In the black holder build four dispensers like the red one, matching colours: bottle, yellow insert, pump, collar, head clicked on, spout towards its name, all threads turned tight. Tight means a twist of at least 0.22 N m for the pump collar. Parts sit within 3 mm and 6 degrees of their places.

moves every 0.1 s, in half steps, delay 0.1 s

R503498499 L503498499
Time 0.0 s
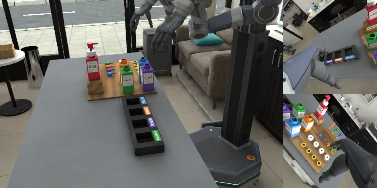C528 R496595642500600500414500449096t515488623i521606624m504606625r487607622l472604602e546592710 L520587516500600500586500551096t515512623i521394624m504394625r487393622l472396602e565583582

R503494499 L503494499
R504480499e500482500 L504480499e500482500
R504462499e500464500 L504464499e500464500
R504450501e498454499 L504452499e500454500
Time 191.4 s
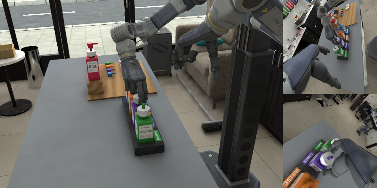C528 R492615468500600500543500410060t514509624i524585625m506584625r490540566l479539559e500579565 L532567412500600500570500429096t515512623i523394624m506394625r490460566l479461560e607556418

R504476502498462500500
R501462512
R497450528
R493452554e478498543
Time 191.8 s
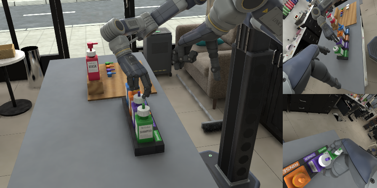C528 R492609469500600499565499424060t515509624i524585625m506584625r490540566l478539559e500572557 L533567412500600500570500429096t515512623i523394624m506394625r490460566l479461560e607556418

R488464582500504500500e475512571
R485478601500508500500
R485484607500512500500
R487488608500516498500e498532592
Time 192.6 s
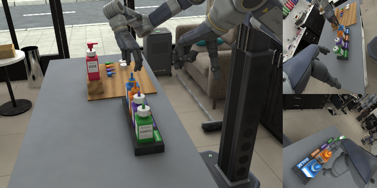C528 R485600511499600499550499413060t515509624i524585625m506584625r490540566l478539559e496581593 L533567412500600500570500429096t515512623i523394624m506394625r490460566l479461560e607556418

R485510605500526498500e540534578
R485518605500526500500
R485528603502528500500
R485534601502528500500
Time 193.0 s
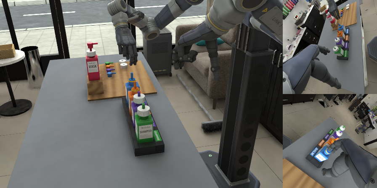C528 R482604533500600498531499405060t515509624i524585625m506584625r490540566l478539559e506590611 L533567412500600500570500429096t515512623i523394624m506394625r490460566l479461560e607556418

R485534601502528500500
R485534601502530500500e568532545
R485536601502530500500e568528537
R485536601500528500500e567526527
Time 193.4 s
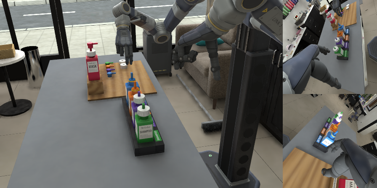C528 R478611555500600499509499400060t515509624i524585625m506584625r490540566l478539559e521598622 L533567412500600500570500429096t515512623i523394624m506394625r490460566l479461560e607556418

R485536601500528500500
R485536601502528500500
R485534601502526498500
R485536601500524498500
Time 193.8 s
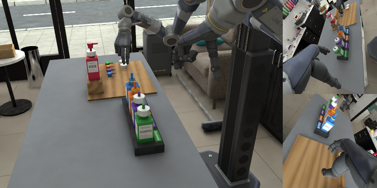C528 R475619577500600499488499401060t515509624i524585625m506584625r490540566l478539559e536604626 L533567413500600500570500429096t515512623i523394624m506394625r490460566l479461560e606556418

R485536601500522500500
R485536601502522500500e529500513
R485534601502520500500e523494519
R485534601502516500500
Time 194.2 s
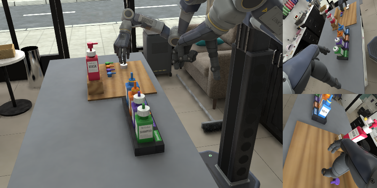C528 R471627599500600500471500404060t515509624i524585625m506584625r490540566l478539559e544606628 L533567412500600500570500429096t515512623i523394624m506394625r490460566l479461560e606556418

R485534599502514500500
R486534593500510500500
R488530584500506502500
R491524568502504502500
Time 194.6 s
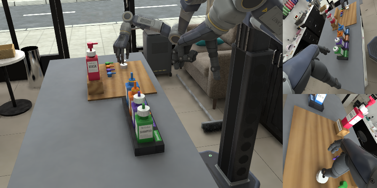C528 R468635620501600499462500407060t515509624i524585625m506584625r490540566l478539559e546604632 L532567413500600500570500429096t515512623i523394624m506394625r490460566l479461560e606556418

R494522550
R496520534500502500500
R497514520
R500508510
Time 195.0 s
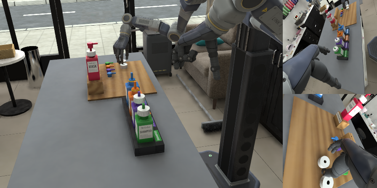C528 R466640630500600499460499408060t515509624i524585625m506584625r490540566l478539559e545602635 L532567413500600500570500429096t515512623i523394624m506394625r490460566l479461560e606556418

hold
hold
R502500500
hold
R502506500t500509500i500491500m500492500
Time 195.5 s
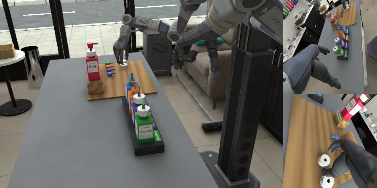C528 R466641631500600500460500408060t515509624i524585625m506584625r490540566l478539559e544601635 L533567413500600500570500429096t515512623i523394624m506394625r490460566l479461560e606556418

R500518498t500512500i500488500m500488500
R500528498t500512500i500488500m500488500
R500530500t500501500i500499500m501500500e502502500
R502522500t500505499i500498499m500499499r500500499l501501499
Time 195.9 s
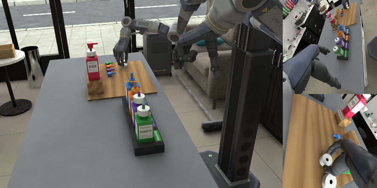C528 R466645630500600500460500408037t515520624i524572625m506572625r490540566l478539559e544602634 L532567413500600500570500429096t515512623i523394624m506394625r490460566l479461560e606556418

R502510502t500500499i500499500m500499500r500500501l501500500
R502504502t500505499i500496500m500495500r500500499
Rt501509499i499494500m500494500r500500497l500500498
Rt501512498i499494499m500494499
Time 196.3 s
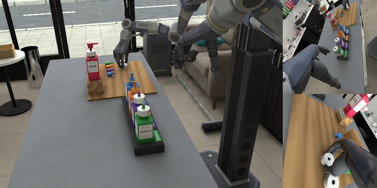C528 R466647631500600500460500408036t515520624i524572625m506572625r490540565l479539559e545602634 L533567413500600500570500429096t515512623i523394624m506394625r490460566l479461560e606556418

Rt501513498i499494499m500494498r500500497l501500497
Ri500493499r500500497l501501498
Rl501501498
Rr500500497l500500498
Ri499494499l500500498
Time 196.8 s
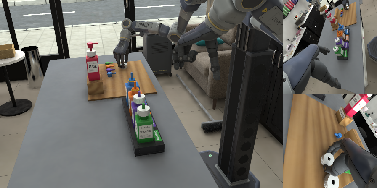C528 R466647631500600500460500408035t515521624i524571625m506571625r490540561l479540555e545602634 L533567413500600500570500429096t515512623i523394624m506394625r490460566l479461560e606556418

Rr500501497l500500498
hold
Rl500501498
R502494498r499501498
R502482496
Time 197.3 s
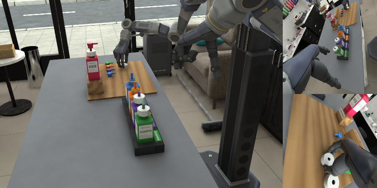C528 R466647631500600500460500408035t515521624i524571625m506571625r491541557l479540552e545602634 L533567413500600500570500429096t515512623i523394624m506394625r490460566l479461560e606556418

R503468486
R505458468500498500500
R509456440500494500500
R512458414500490500500
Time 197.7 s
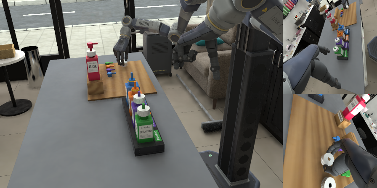C528 R466641627500600500461500408035t515521624i524571626m506571625r490542556l478541551e545603634 L532567413500600500570500429096t515512623i523394624m506394625r490460566l479461560e606556418

R515460401500486500500
R515460399500482500500e491504488
R515460399500476500500
R515462401498472500500
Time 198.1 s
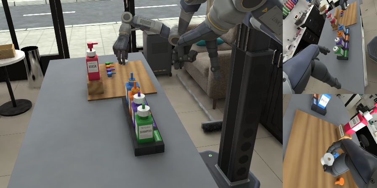C528 R469632606500600501470501405035t515521624i524571626m506571625r490542556l478541551e545605630 L532567412500600500570500429096t515512623i523394624m506394625r490460566l479461560e606556418

R515462401498468500500
R515462401498464500500
R515462403498462500500
R512464406498464500500e438474495
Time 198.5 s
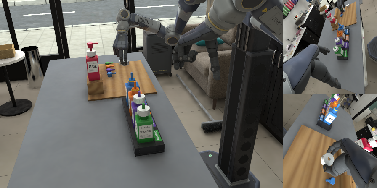C528 R472624584500600500494500400035t515521624i524571626m506571625r490542556l478541551e537604628 L533567413500600500570500429096t515512623i523394624m506394625r490460566l479461560e606556418

R512464408500464500500
R512466410500462500500
R512466412498462500500
R514466413498464500500
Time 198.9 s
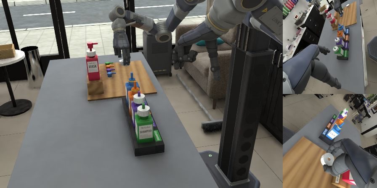C528 R474616564500600501523501403035t515521624i524571626m506571625r490542556l478541551e522598625 L533567413500600500570500429096t515512623i523394624m506394625r490460566l479461560e606556418

R514466413498464500500
R514464411498462500500
R514462407498464500500e433452439
R512462404500464500500
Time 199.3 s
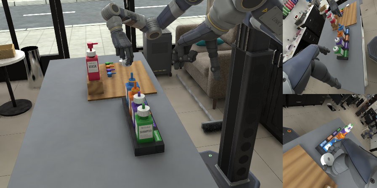C528 R477609544500600500549500413035t515521624i524571626m506571625r490542556l478541551e507590615 L533567412500600500570500429096t515512623i523394624m506394625r490460566l479461560e607556418

R513464402500464500500
R515466399498468500500
R517474397498472500500
R517486397498474502500
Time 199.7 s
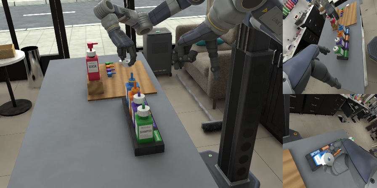C528 R479601521501600501570500429035t515521624i524571626m506571625r490542556l478541551e495579597 L532567412500600500570500429096t515512623i523394624m506394625r490460566l479461560e607556418

R515494403498478502500e486456407
R512498414498486500500e496462418
R509500430498492500500e503470430
R509502446e505478444
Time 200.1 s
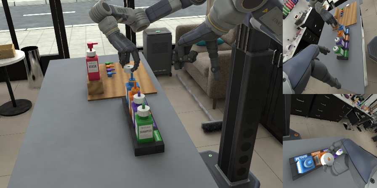C528 R482599500501600500581499441035t515521624i524571626m506571625r490542556l478541551e492570577 L533567412500600500570500429096t515512623i523394624m506394625r490460566l479461560e607556418

R508502462500498502500
R505502478
R502502490
R502500498
